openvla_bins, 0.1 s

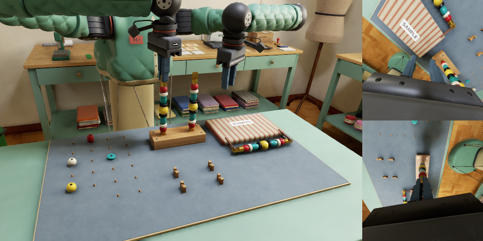R -51 -129 775, -4 88 48, -56 -42 71, 4. L 158 -125 885, -4 88 48, -59 37 -72, 34. Camera 500, 4 -88 -48

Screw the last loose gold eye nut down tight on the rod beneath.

128 128 128 127 148 139 11 128 128 128 128 128 128 80
